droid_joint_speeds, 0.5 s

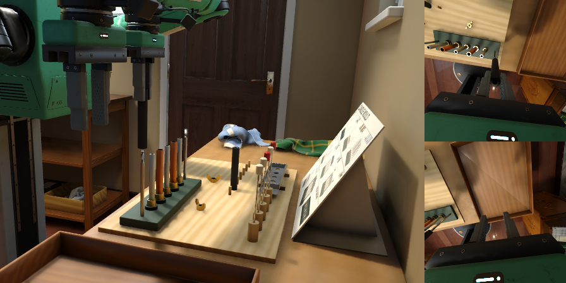R joints 114 80 -101 109 -82 100 -147, 485 -476 294, 0 0 -100, -6 -100 0, 34. L joints 108 -9 -92 87 -72 86 -84, 430 -206 298, 0 0 -100, 0 -100 0, 19. Torso joints 644. Base. Camera 778 -922 387, -26 94 -22, 96 28 4

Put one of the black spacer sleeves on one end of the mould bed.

[0.00, 0.00, 0.00, 0.00, 0.00, 0.00, 0.00, 0.69, -0.03, 0.00, -0.03, 0.02, -0.03, -0.03, 0.01, 1.00, 0.000, 0.000, 0.000, 0.000]
